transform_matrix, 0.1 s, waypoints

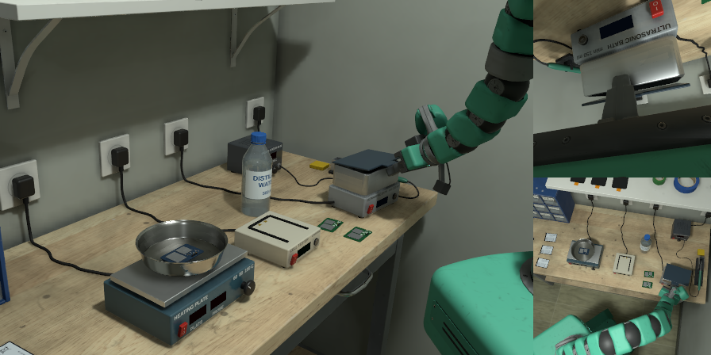R 672 1 961, 72 33 -61, -42 91 0, 0. Camera -471 521 1402, 91 -18 -36, -17 -98 5
matrix: -0.555 -0.421 0.717 0.672 -0.261 0.907 0.330 0.001 -0.790 -0.004 -0.614 0.961; gripper: 0.000

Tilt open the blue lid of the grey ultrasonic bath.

matrix: -0.557 -0.417 0.718 0.681 -0.257 0.909 0.328 0.007 -0.789 -0.002 -0.614 0.989
